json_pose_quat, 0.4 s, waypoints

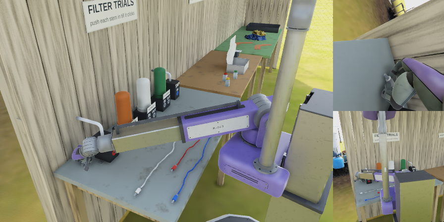R 729 468 -1, 21 -45 -87, 91 42 0, 0, tips 18 36 103, 19 60 102, 7 32 74, -8 28 68, -16 30 59. Base. Camera -211 983 837, 55 -68 -48, -78 -62 -1
{"arm": {"position": [0.729, 0.468, -0.001], "rotation": [0.217, 0.518, 0.815, -0.140], "gripper": 0.000, "thumb": [0.018, 0.036, 0.103], "index": [0.019, 0.060, 0.102], "middle": [0.007, 0.032, 0.074], "ring": [-0.008, 0.028, 0.068], "little": [-0.016, 0.030, 0.059]}, "base": [0.000, 0.000, 0.000]}

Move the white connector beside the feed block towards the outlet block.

{"arm": {"position": [0.714, 0.487, 0.016], "rotation": [0.222, 0.504, 0.824, -0.134], "thumb": [0.023, 0.065, 0.079], "index": [0.025, 0.034, 0.081], "middle": [0.007, 0.033, 0.070], "ring": [-0.008, 0.028, 0.064], "little": [-0.017, 0.031, 0.057]}}
